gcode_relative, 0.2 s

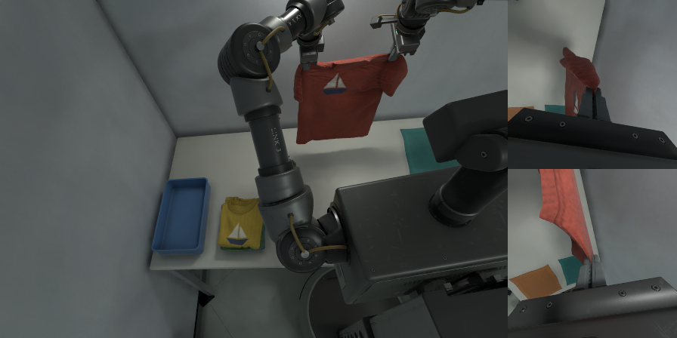R 591 -147 500, 33 -6 -94, 93 -14 34, 2. L 628 114 501, 33 -5 -94, 93 -14 33, 4. Base. Camera -120 300 1074, 56 4 -83, -13 -98 -14

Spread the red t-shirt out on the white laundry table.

T1 G91 G1 X-0.2 Y-0.1 Z0.4 A0.0 B0.0 C0.0 S0.0
T2 G91 G1 X0.0 Y0.0 Z0.0 A0.0 B0.0 C0.0 S5.1
